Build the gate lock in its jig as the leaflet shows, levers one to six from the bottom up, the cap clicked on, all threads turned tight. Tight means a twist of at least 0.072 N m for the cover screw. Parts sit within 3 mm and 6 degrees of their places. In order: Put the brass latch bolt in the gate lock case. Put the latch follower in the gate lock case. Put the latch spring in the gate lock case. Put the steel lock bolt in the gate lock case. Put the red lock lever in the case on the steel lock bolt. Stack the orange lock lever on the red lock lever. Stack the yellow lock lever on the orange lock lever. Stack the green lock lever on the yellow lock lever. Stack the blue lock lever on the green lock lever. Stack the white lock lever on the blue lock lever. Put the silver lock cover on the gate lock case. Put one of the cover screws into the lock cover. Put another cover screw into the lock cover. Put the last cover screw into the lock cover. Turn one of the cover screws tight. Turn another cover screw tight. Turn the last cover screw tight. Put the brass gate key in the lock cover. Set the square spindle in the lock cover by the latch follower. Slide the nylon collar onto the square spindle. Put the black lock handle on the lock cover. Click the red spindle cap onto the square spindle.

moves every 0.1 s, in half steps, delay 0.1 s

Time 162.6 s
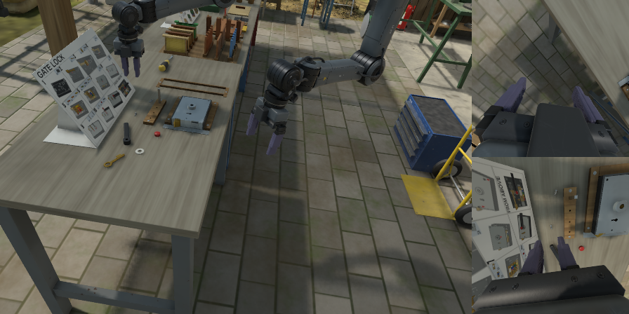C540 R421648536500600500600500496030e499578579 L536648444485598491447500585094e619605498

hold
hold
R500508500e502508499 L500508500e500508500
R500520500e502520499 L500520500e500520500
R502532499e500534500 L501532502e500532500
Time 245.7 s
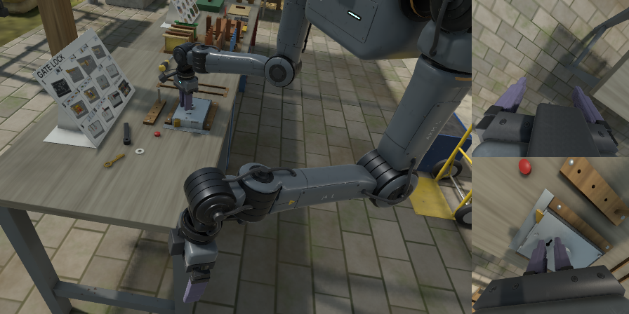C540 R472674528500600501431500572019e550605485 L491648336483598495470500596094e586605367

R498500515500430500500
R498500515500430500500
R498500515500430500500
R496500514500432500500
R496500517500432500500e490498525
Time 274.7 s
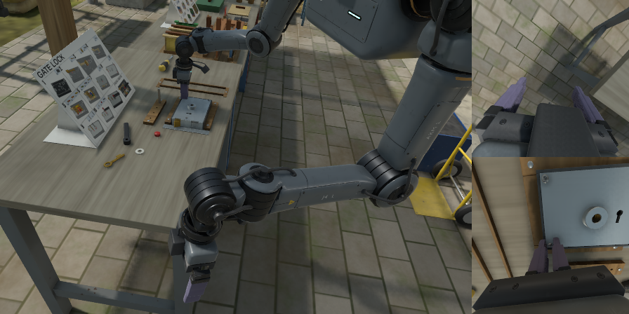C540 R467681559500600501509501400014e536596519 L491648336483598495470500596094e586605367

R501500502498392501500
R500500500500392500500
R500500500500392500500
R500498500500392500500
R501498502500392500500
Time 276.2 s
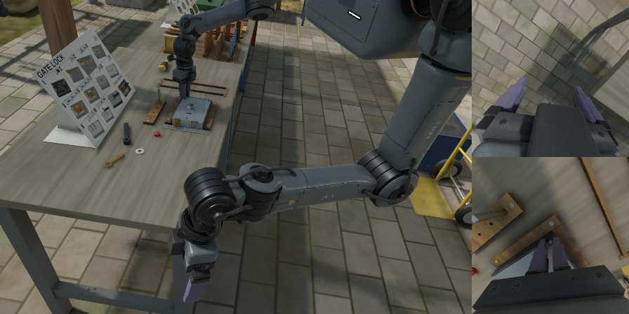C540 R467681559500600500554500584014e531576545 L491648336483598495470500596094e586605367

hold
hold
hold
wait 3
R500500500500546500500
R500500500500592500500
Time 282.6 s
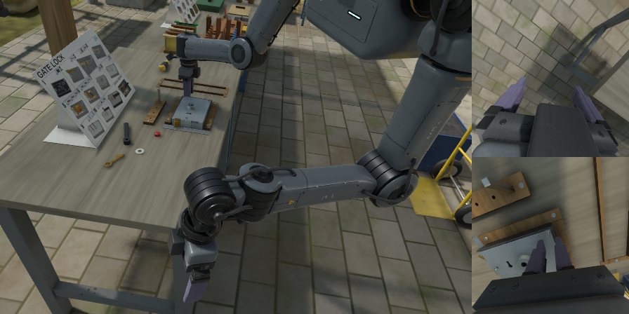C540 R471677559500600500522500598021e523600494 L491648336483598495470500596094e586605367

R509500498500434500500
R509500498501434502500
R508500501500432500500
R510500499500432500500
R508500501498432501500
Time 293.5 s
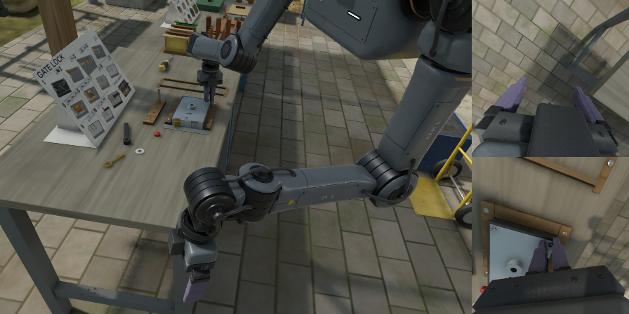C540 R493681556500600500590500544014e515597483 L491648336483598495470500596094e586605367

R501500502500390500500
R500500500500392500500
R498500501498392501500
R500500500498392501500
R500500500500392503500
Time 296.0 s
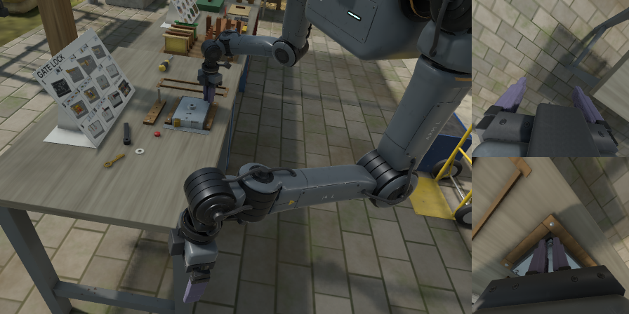C540 R493681556500600501583501444014e558600512 L491648336483598495470500596094e586605367

R500500500498392501500e510468563
R500498500497392500500
R500498500500392500500
R500500500500392500500e505464554
R502500499500400500500
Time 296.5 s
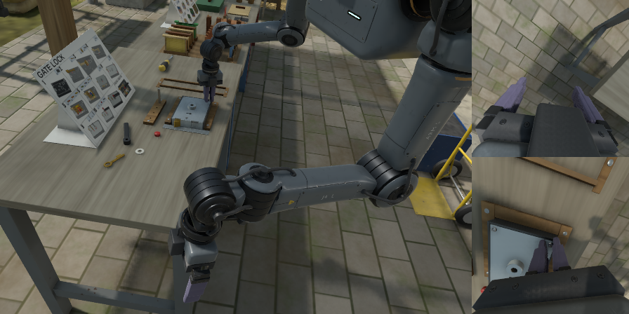C540 R493681556500600500590500544014e561590531 L491648336483598495470500596094e586605367

R500500500498438501500
hold
hold
R499500498500502500486
hold
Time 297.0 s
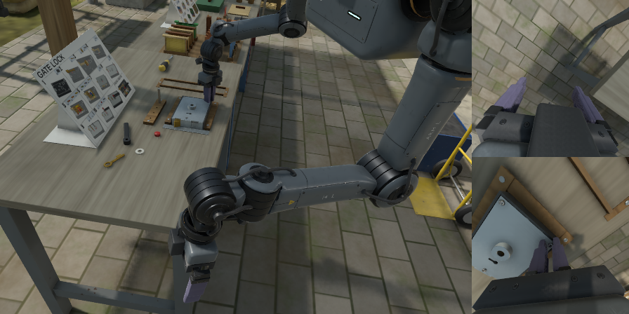C540 R493681556500600500568500574014e561585537 L491648336483598495470500596094e586605367

R500500500500500500500
hold
hold
hold
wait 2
R500500500500546500500
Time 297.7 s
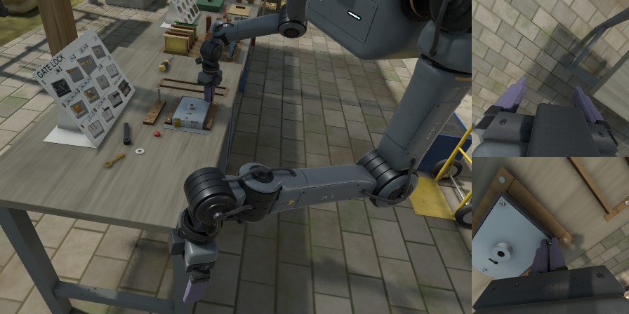C540 R493681556500600500568500574008e561585537 L491648336483598495470500596094e586605367

R499500498500592500500e502536451
R499500498500608500500
R499500498500610500500
R499500498500610500500e490536437
R499500498500610500500
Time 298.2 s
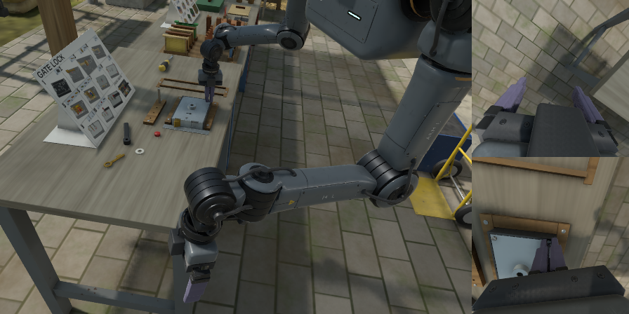C540 R493681556500600500600500507008e561593526 L491648336483598495470500596094e586605367

R499500498498608501500
R499500498498608501500e480528432
R499500498500610500500
R499500498500610500500
R499500498498608501500
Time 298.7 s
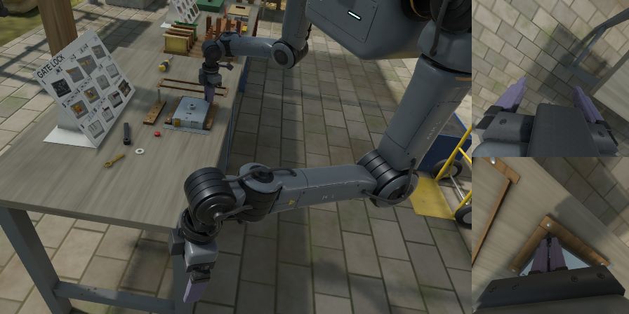C540 R493681556500600501556501417008e557601508 L491648336483598495470500596094e586605367

R499500498498610501500
R499500498498610501500
R499500498498608501500
R499500498498610501500
R499500498498610501500
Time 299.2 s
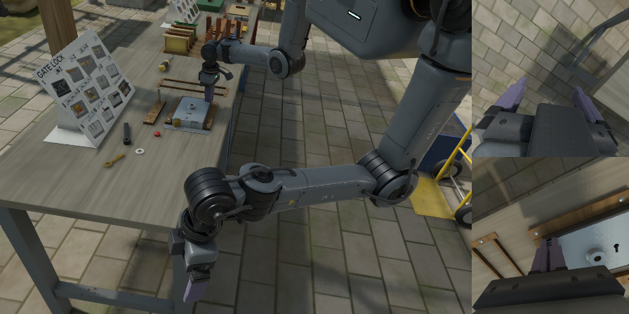C540 R493681556500600501456501410008e553604495 L491648336483598495470500596094e586605367

R499500498498610501500
R499500498498608501500
R500500500498608501500
R500500500500610500500
R500500500500610500500
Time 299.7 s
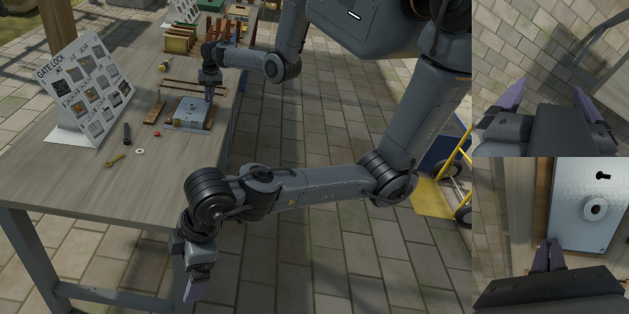C540 R493681556500600500400500492008e549605487 L491648336483598495470500596094e586605367

R500500500498610501500
R500500500498610501500
R500500500500610500500
R500500500500608500500
R500500500500610500500e466496498
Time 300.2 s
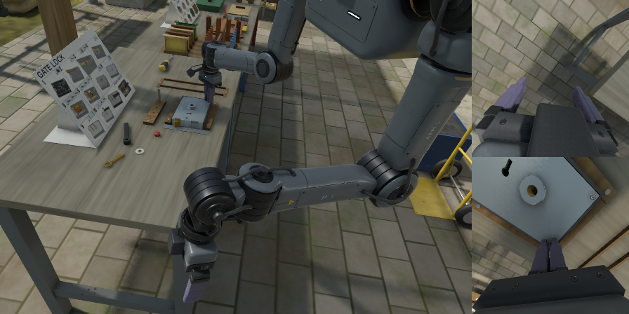C540 R493681556500600500444500583008e542604484 L491648336483598495470500596094e586605367

R500500500500610500500
R500498500500610500500
R500498500500608500500
R500498500498608501500
R500498500498610501500e436480497
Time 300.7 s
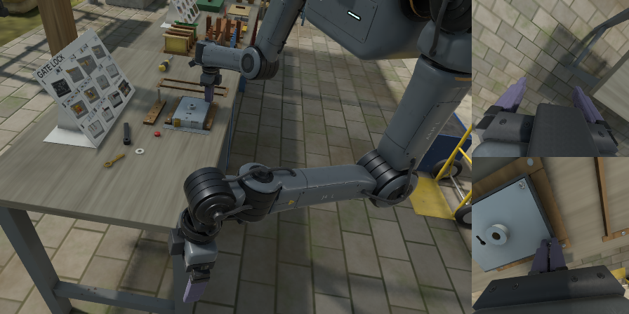C540 R493681556500600500543500590008e529602484 L491648336483598495470500596094e586605367

R500498500500610500500
R500498500500610500500
R500498500500602500510e442472500
R500498500499562498506
hold
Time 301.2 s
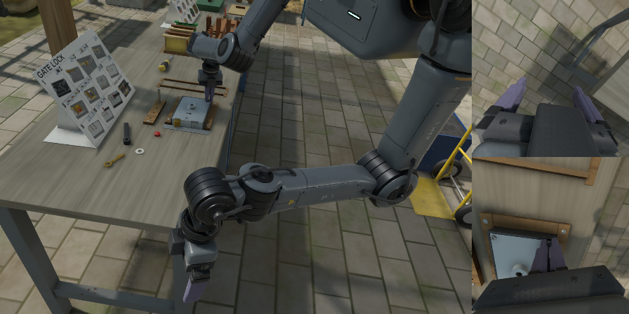C540 R493681556499600500599500510008e512595483 L491648336483598495471500596094e586605367

R500498500500502500500
R501500502500492500500
R501500502500454500500
R500500503500412500500
R500500500500394500500e565530499
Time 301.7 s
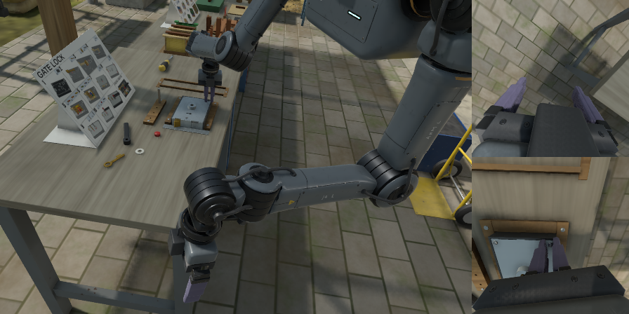C540 R493681556500600500599500515014e513596483 L491648336483598495470500596094e586605367

R500500500501392502500
R502500499501390502500
R500500500500390500500
R498500501500392500500
R500500503498394501500
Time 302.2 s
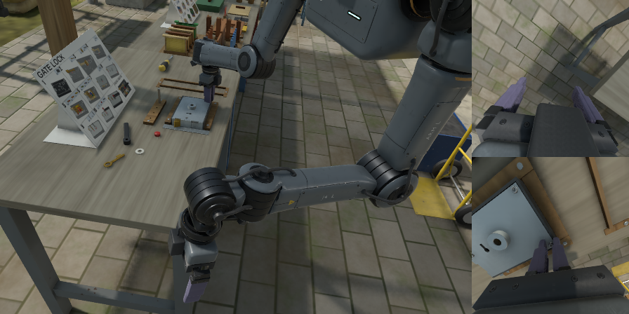C540 R493681556501600500536500593014e530602484 L491648335483598495470500596094e586605367

R500500500498392501500
R500500500500392503500
R500500500501392502500
R500500500500392500500
R500500500500392500500
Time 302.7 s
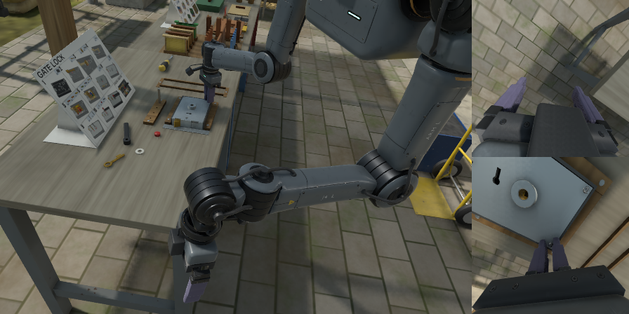C540 R493681556500600500438500579014e542604485 L491648336483598495470500596094e586605367

R498498501500392503500
R500500500498392501500
R500500500500392500500
R498500501500392500500
R498500501498392501500e517498525
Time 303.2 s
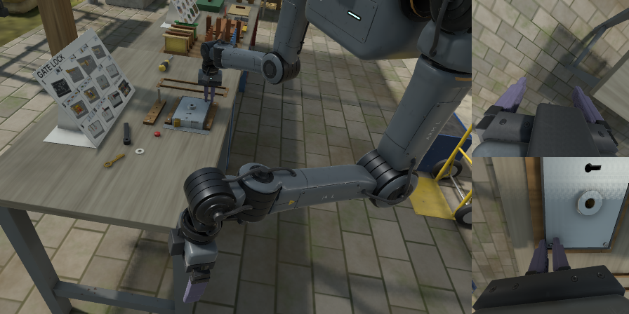C540 R493681556500600500401500486014e549605487 L491648336483598495470500596094e586605367

R500500500498392501500
R500500500500392500500
R499500498500392500500
R499500498498390501500
R500500500498392501500
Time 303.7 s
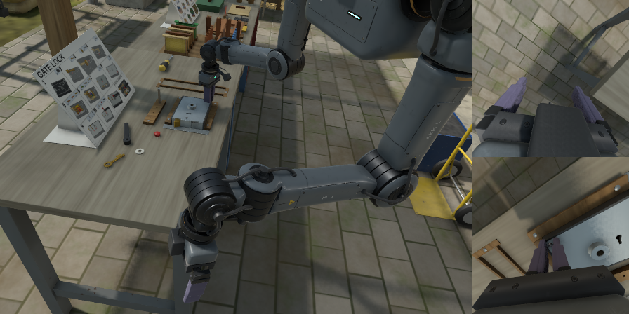C540 R493681556500600500462501407014e553604495 L491648336483598495470500596094e586605367

R500500500500392500500
R500500500500392500500
R500500500500392500500
R500500500498392501500
R500500500498392501500
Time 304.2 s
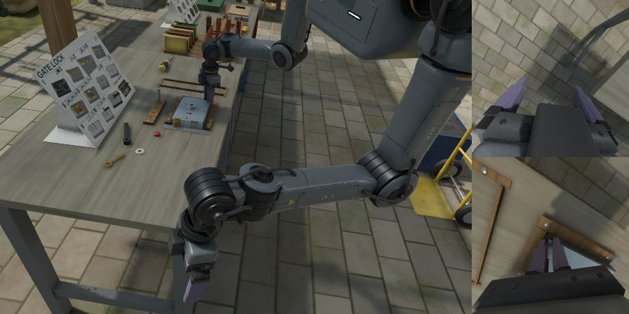C540 R493681556500600501561500421014e557601509 L491648336483598495470500596094e586605367

R501500502500392500500e514472565
R500500500500392500500
R500500500500394500500
R500498500500392500500e505464557
R500498500498392501500
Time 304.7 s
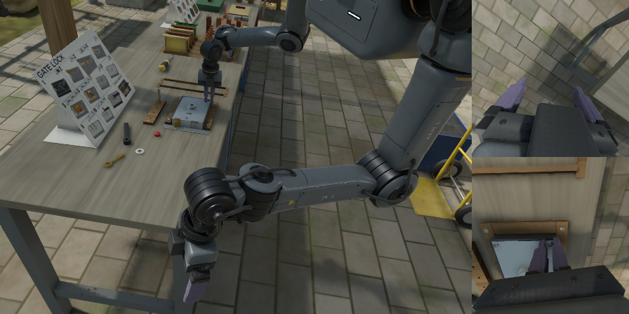C540 R493681556500600501599500513014e561592528 L491648336483598495470500596094e586605367

R500500500498400501500e500466548
R501500502500438500500
R499500498500478500500
R499500498
R498500501500502500486
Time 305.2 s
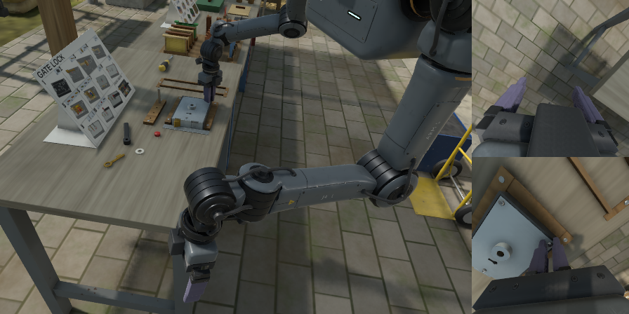C540 R493681556500600500567500574014e561586537 L491648336483598495470500596094e586605367

hold
R500500500
hold
hold
hold
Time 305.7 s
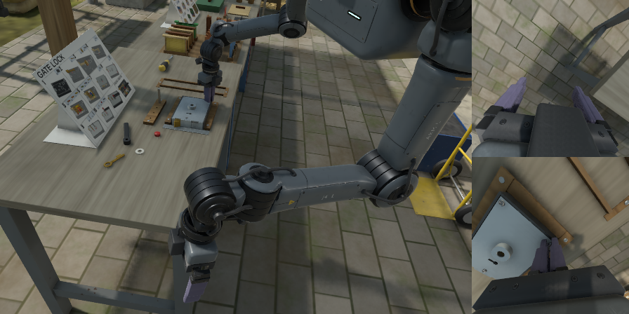C540 R493681556500600500568500573008e561586537 L491648336483598495470500596094e586605367

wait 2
R500500500500546500500
R499500498500592500500e502534453
R499500498500608500500
R499500498498608501500
R499500498498608501500e490536437
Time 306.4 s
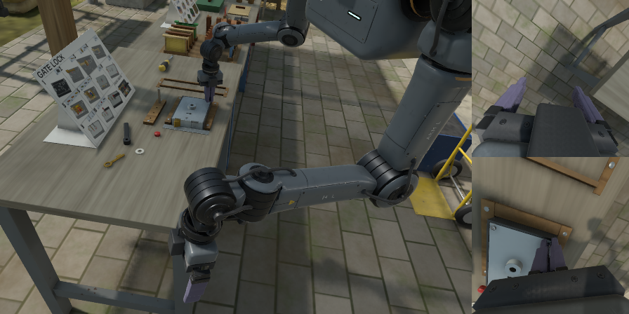C540 R493681556500600501596500527008e561591529 L491648336483598495470500596094e586605367

R499500498500610500500
R499500498500610500500
R499500498498610501500
R499500498498610501500e478526429
R499500498498610501500
